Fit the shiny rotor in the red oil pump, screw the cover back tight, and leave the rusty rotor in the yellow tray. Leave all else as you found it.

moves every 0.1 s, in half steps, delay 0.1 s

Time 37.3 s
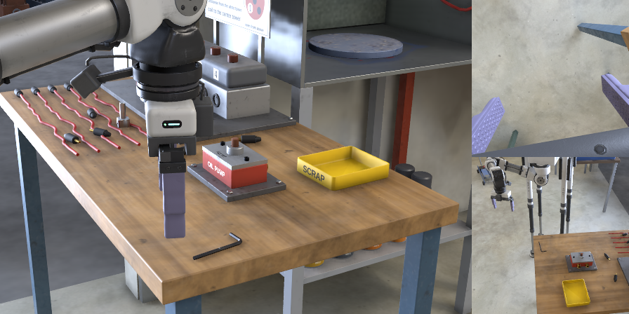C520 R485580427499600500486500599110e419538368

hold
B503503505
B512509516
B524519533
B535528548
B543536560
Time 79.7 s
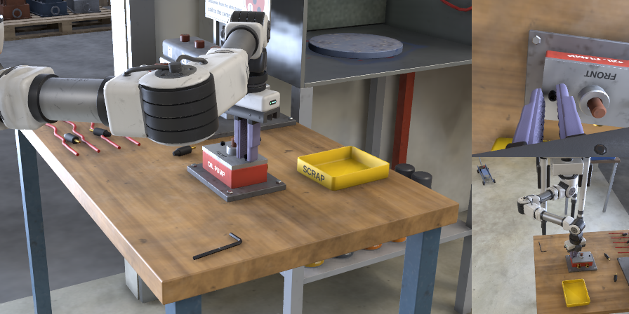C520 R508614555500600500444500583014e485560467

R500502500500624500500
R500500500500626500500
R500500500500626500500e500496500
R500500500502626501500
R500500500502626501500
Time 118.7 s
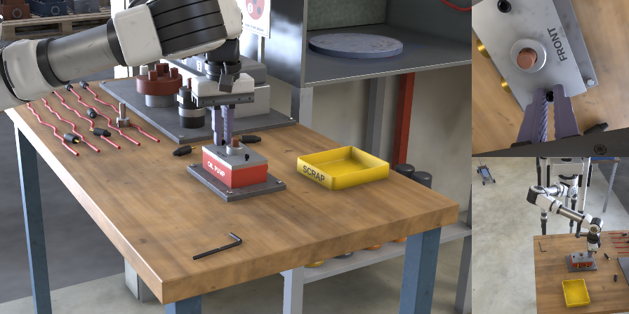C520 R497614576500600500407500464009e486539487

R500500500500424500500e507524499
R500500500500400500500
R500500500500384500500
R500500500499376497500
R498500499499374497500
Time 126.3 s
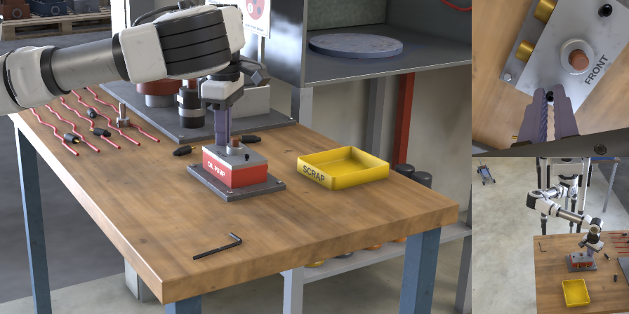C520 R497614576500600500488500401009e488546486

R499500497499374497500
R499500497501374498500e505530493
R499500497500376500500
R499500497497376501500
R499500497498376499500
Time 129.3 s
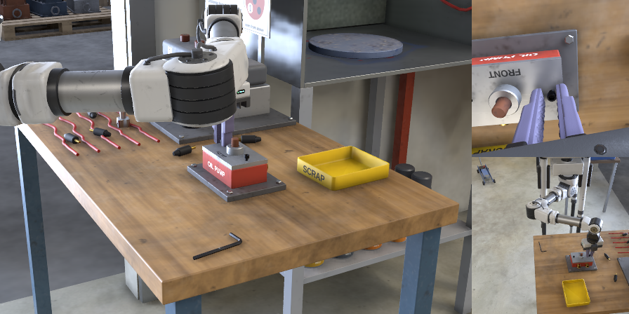C520 R497614576500600500454500589015e491560485

R500500500500600500500e500496504
R500500500500604500500
R499500502502604501500
R500500500502604501500
R500498500502604501500
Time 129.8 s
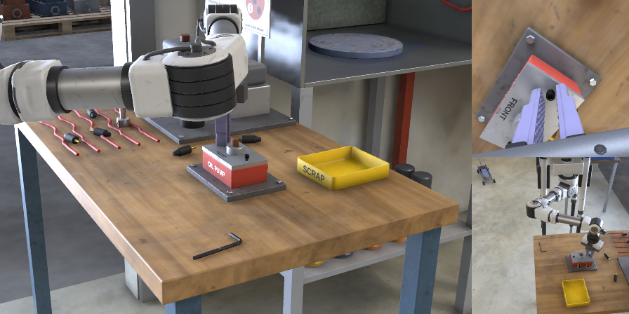C520 R497614576500600500541500591015e490558485

R500500500500604500500
R500500500500598500500
R500500500500564500500
hold
hold
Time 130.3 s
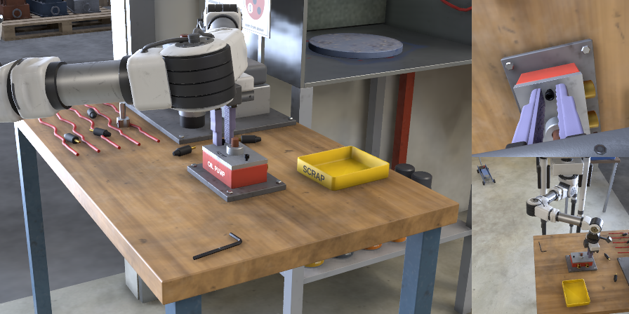C520 R497614576500600500588500548015e490556485

hold
R500500500500500500529
hold
hold
hold
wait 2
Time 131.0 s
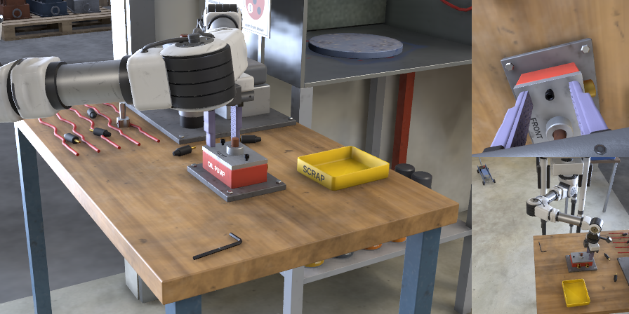C520 R497614576500600500588500548044e490556485

R505500489
R516500468
R528500451
R530500445
R523500457500520500500
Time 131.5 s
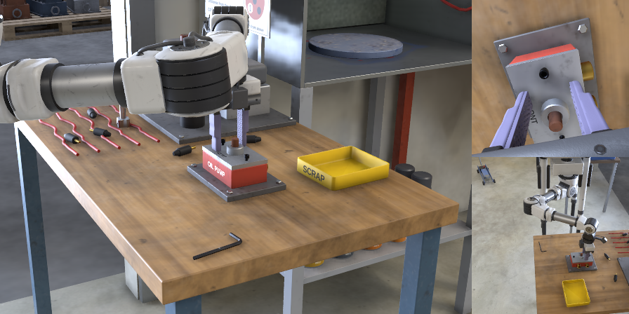C520 R501614567500600500588500548044e488556478

R511500479500556500500
R502500494500590500500e498496495
R499500502502612501500
R499500502502622501500
R500500500499624502500
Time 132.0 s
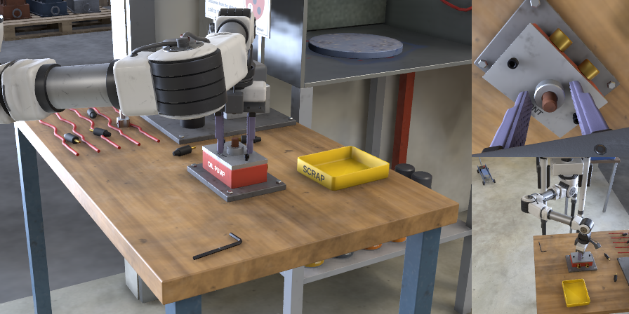C520 R502614565500600500596500473044e487554475

R500500500500618500500
R500500500500608500500
R500500500500582500500
R500500500500542500500
hold
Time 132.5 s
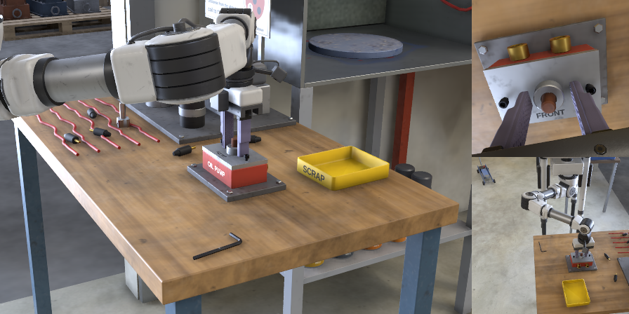C520 R503614565500600500548500412044e487550476

R500500500
hold
R500500500500500500460
R500500500500500500460
R500500500500500500460
hold
R500500500500500500468
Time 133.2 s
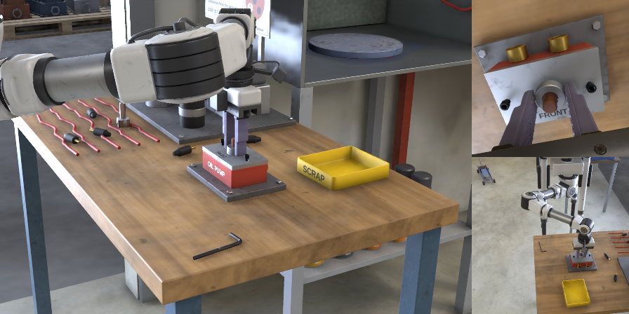C520 R502614565500600500548500412032e487550476

hold
R500498500
R500496500
R501492498
R501488498
R500488500
R500490500
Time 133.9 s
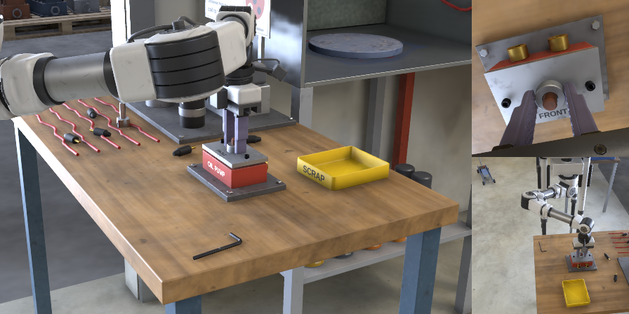C520 R503613565500600500548500412031e486549476

hold
hold
hold
R500474500
R498450499
R494438498
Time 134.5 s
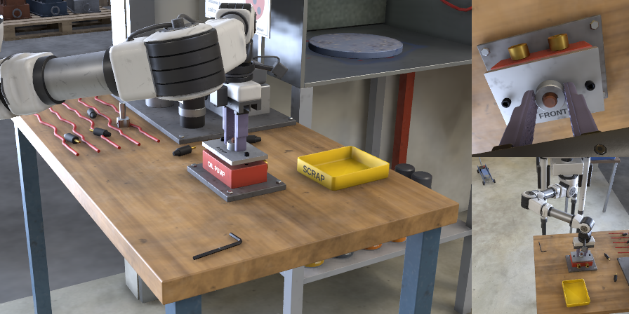C520 R503607565500600500548500412031e486547476

R485446494
R460464483
R431480473
R410492466
R402498465e481496459
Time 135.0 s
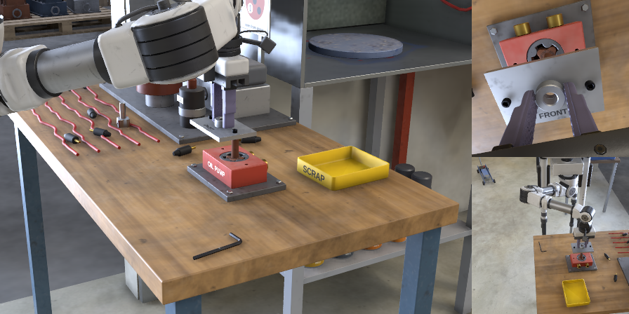C520 R493599561500600500548500412031e482541470

R402506465
R412516467
R440544477
R470572489
R490576498
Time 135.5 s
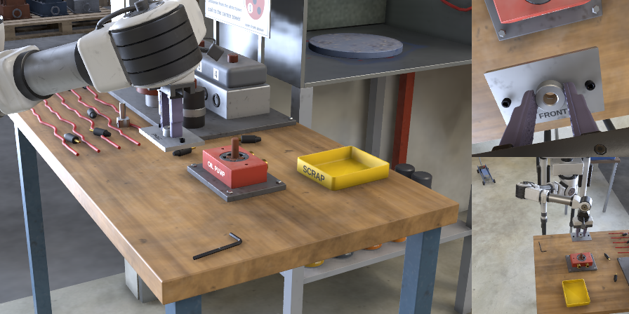C520 R472607553500600500548500412031e479543463

R498560499
R500532500
hold
hold
hold
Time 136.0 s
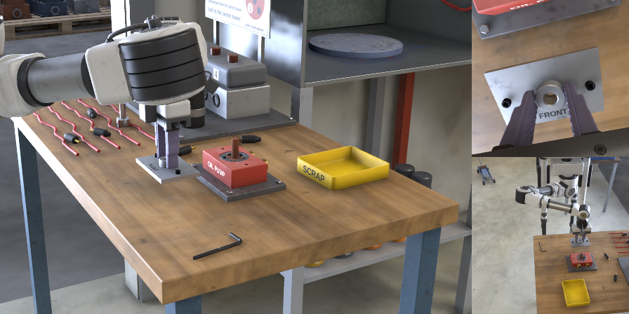C520 R472616553500600500548500412031e481547464

R500520500
R499542502
R499548502
R499538502
R500526500
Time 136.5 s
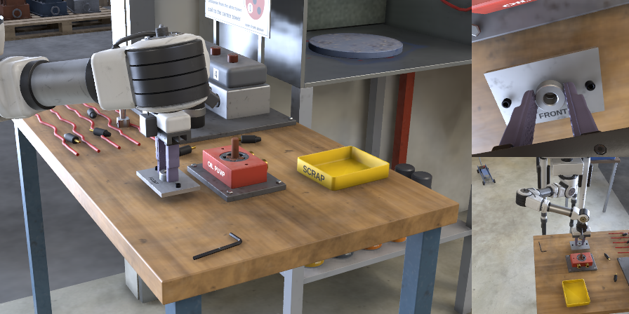C520 R472624554500600500548500412031e482551465

R500518500
hold
hold
R500504500500500500512
hold
hold
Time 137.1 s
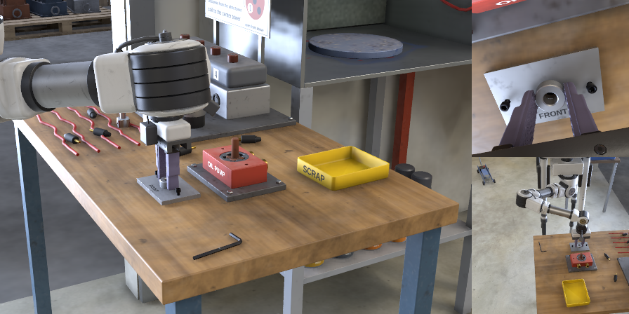C520 R472626553500600500548500412031e482552465

hold
hold
hold
R500494500
R500468500
R500438500
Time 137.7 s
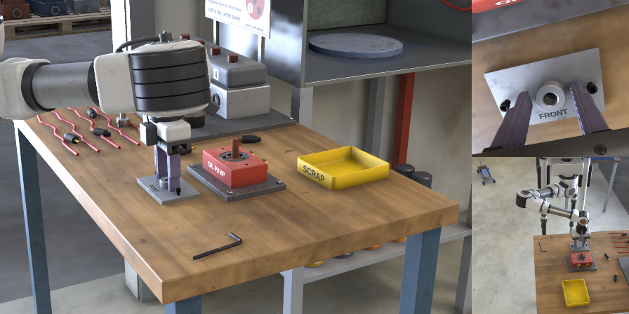C520 R472623554500600500548500412043e482551465

R500412500e489466491
R506400502
R525412508
R549434517
R577462529
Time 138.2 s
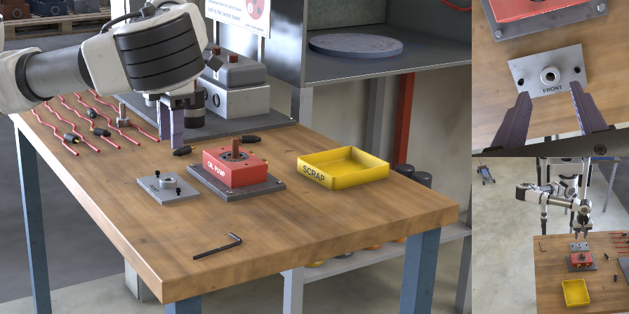C520 R476603555500600500548500412043e480542465

R597484537
R605498539
R602502537
R577514529
R546524515
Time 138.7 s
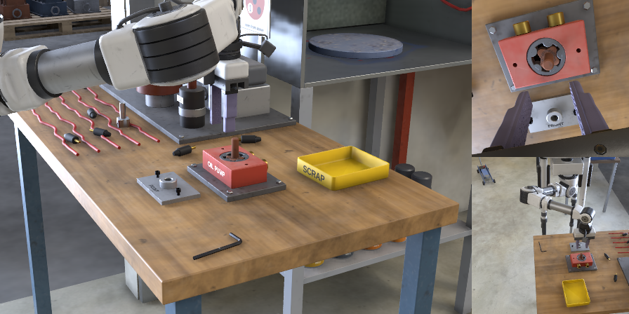C520 R500602564499600500548500412043e485544475

R519522506
hold
hold
hold
R500522500500496500486
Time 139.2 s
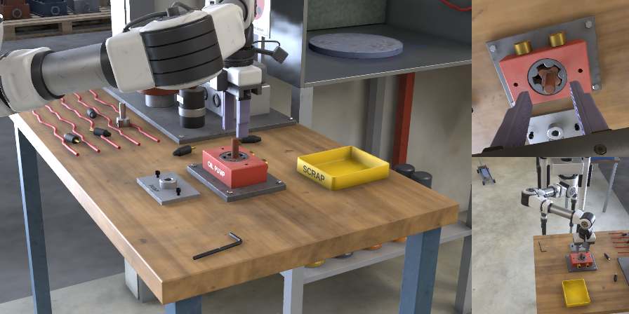C520 R503605565500600500548500412043e486545476

R502544501500492500500
R501554503500492500500
R499546502502492501500
R499528502
hold
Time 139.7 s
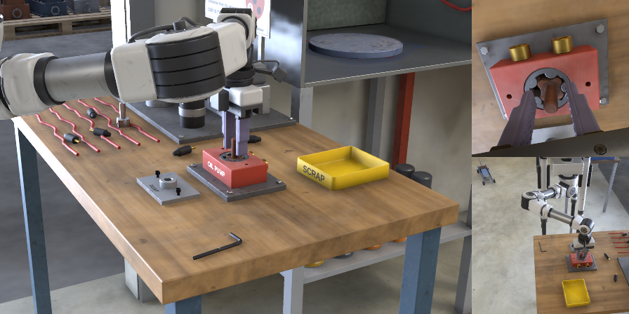C520 R503615565499600500553501415029e487551476

R500500500
hold
hold
hold
R500500500500500500470
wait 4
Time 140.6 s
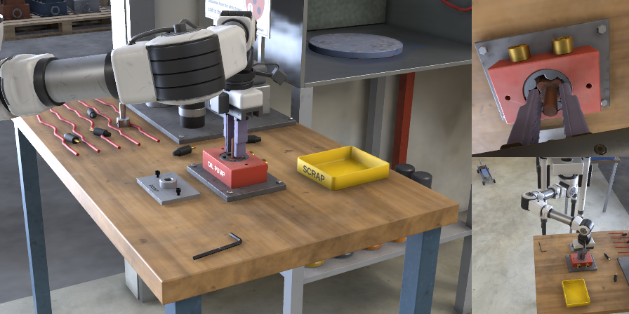C520 R503615565499600500553501415014e487551476

hold
R500492500
R500478500
R500464500
R500456500
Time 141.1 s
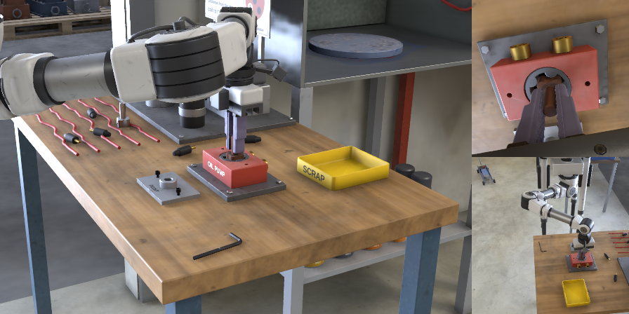C520 R503610565499600500553501415013e486549476

R506450501
R516442503e497480507
R543450506e502488516
R578476512e510500533
R606500517e516512544
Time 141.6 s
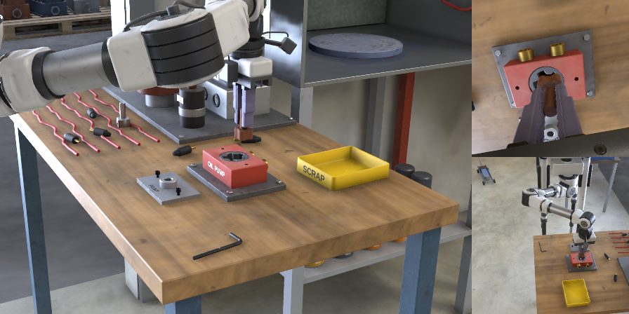C520 R511600566499600500553501415013e487545479

R614510518e518518554
R615510517499500497500
R615508517
R612512518
R604520516501500498500
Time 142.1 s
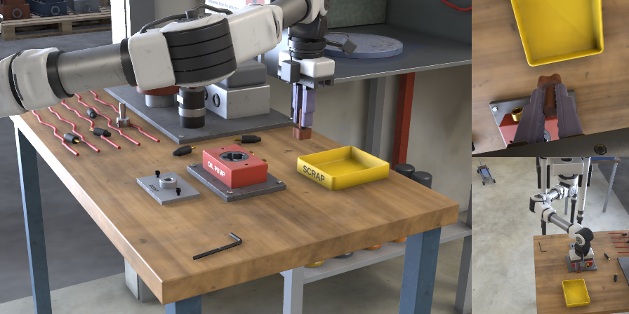C520 R540603571499600500553500415013e491550495

R578532512
R541546507
R514542502
R502524501
hold
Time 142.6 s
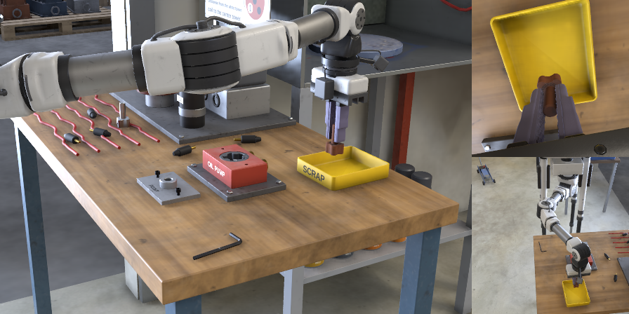C520 R551611572500600500553500415013e492555503

hold
hold
R500520500
R500540500
R500548500
R500538500
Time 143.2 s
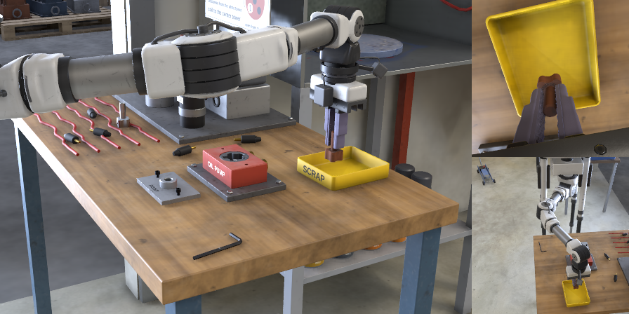C520 R550618572500600500553500415013e492558503

R500526500
R500516500
R500508500
hold
hold
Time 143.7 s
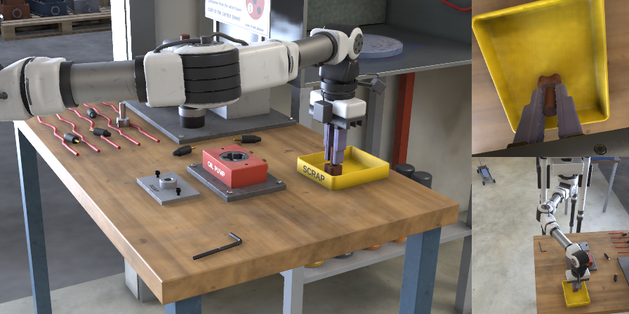C520 R550622572500600500553500415013e493560502

hold
R500502500
R500504500
R500500500
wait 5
R500500500500500500517
hold
hold
R501500498
hold
hold
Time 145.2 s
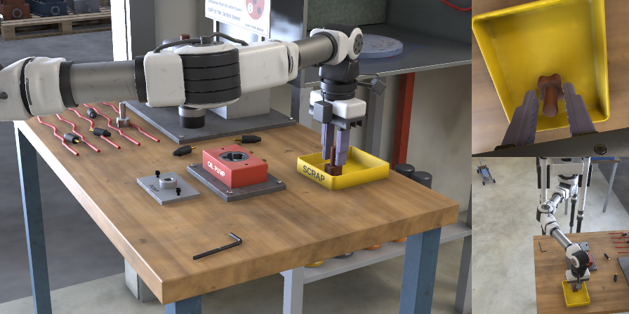C520 R551622572500600500553500415030e493560502

hold
R500482500
R500452500
R491426505
R482416512
R459434526
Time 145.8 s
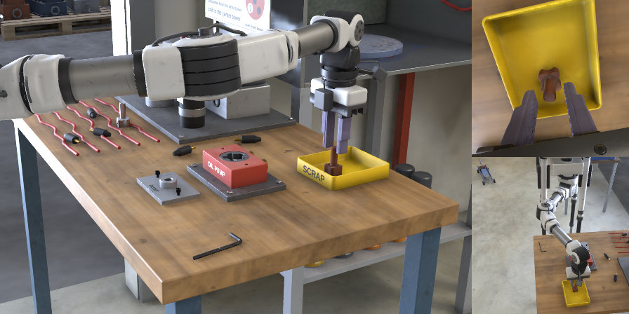C520 R549611573500600500553500415030e492554503

R431464544500502500500
R412490558500504500500
R403500563500506500500
R401502564499506502500
R401500564499506502500
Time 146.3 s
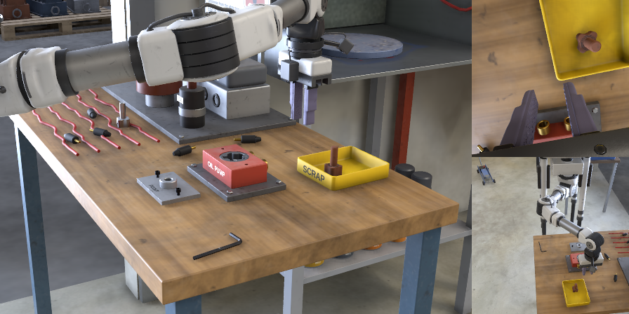C520 R530605585501600500551500414030e491549504

R403498565502506501500
R403500565502506501500
R401500564500506500500
R401502564499506502500
R401500564499506502500
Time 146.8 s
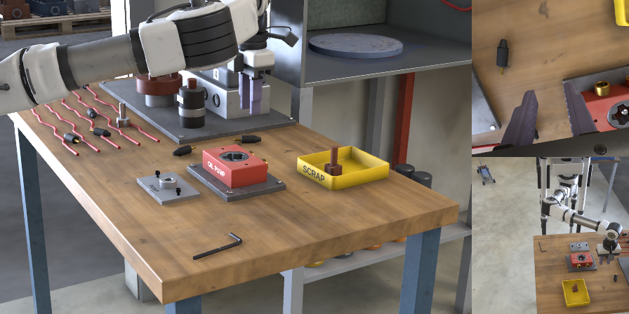C520 R505605602501600500546500411030e490547514

R403500565502506501500
R403500565502506501500
R403500563500508500500
R403500565500508500500
R401500564500506500500
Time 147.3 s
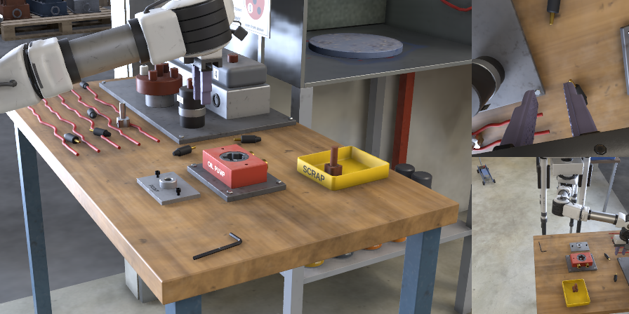C520 R480605618501600500540500408030e486545530

R401500564501506503500e474506576
R402500562501506503500
R403500563500506500500
R403500565500506500500
R403500565500506500500
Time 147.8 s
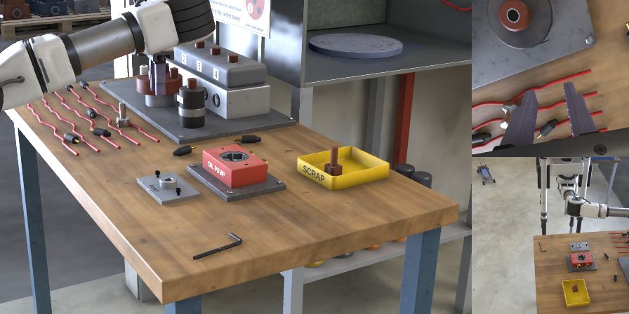C520 R452605637500600500535500406030e477545549

R406502562502508501500
R428514545502506501500
R461532525502504501500
R488534508500502500500
R499520502
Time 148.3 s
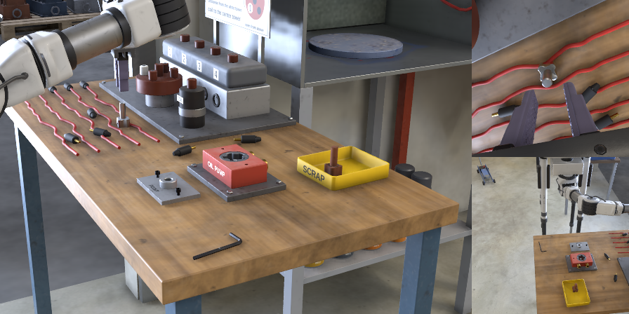C520 R437610646500600500530500405030e470548561

hold
hold
R500504500
R499524502500502500500
R499548502500504500500
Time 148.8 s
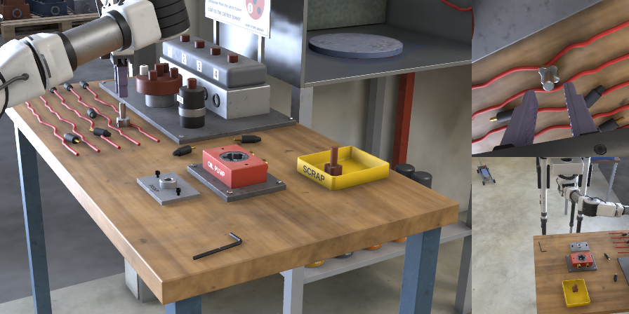C520 R437611646500600500530500405030e470549562

R500560500500504500500
R502556501500504500500
R500534500
hold
hold
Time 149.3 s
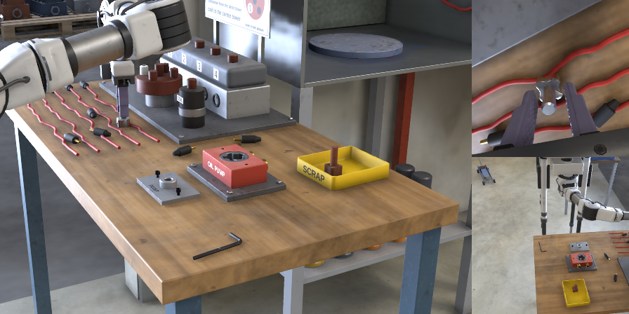C520 R437623646500600500527500404030e470554562

hold
R500500500500500500470
hold
hold
hold
hold
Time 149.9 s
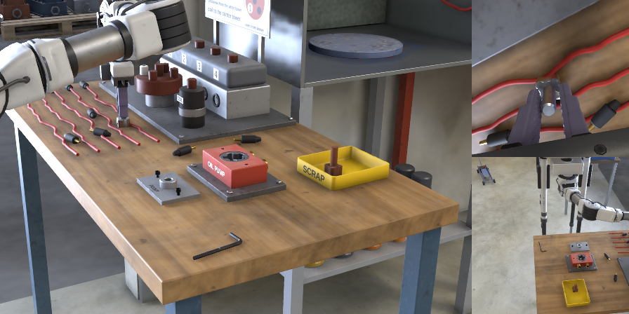C520 R437623646500600500527500404013e470554562

hold
R500494500
R500470500
R502442501
R505420493
R513414484500498500500
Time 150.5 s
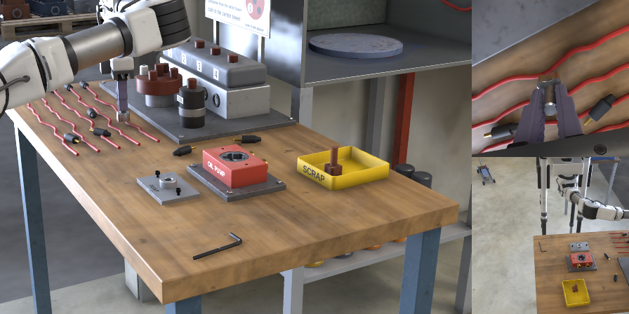C520 R437615646500600500527500404013e470549561

R529432462500496500500
R547458442500494500500
R561482424500494500500
R569494416500494500500
R571500411498492499500e549504406
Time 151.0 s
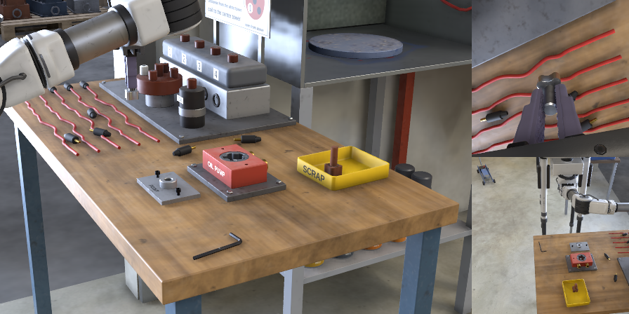C520 R450603631500600501532501405013e479542545

R571500411497492501500e543506405
R573500411497494501500
R573500411500494500500
R571500411500494500500
R571500411500494500500
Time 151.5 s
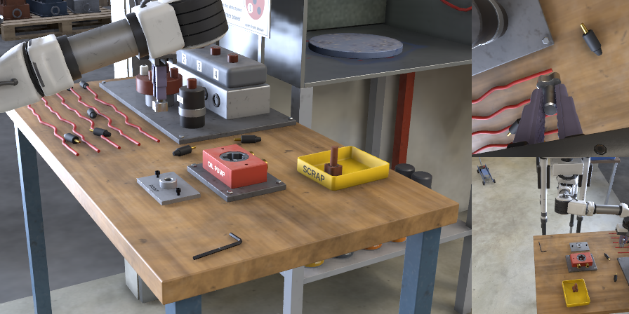C520 R468603608500600501537501407013e488543519

R571500411498494499500
R571500411498492499500
R571500411498492499500
R573500411500494500500
R573500411500494500500
